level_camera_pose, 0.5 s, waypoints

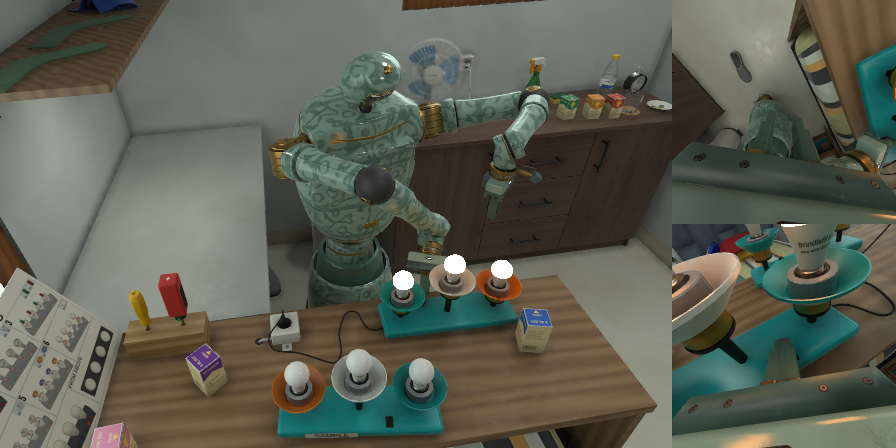R 202 905 840, -23 46 -85, -96 0 27, 0. L 428 787 1063, -1 100 0, -56 -1 -83, 24. Base. Camera 949, -2 61 79, 100 3 0
R551726460477546415404500527000 L607697516499600500444499417024 B500500500

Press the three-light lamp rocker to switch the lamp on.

R551726460476548415404500527000 L607697515499600500444499417024
